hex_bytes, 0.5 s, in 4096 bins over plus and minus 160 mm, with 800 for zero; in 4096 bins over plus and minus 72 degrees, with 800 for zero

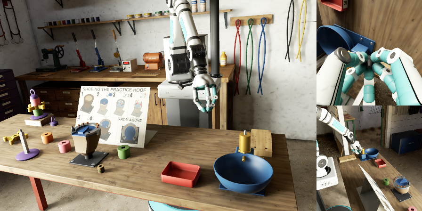R 180 394 1030, 9 89 -44, 89 13 44, 9, tips 0 -17 146, 17 -5 146, 7 9 147, -6 7 146, -11 -4 146. Base. Camera 596, -3 33 94, 100 9 0

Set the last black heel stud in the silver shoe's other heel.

B6A2506A08D486480FFFF8008008008008008008008008007F380B80C800800800800800800
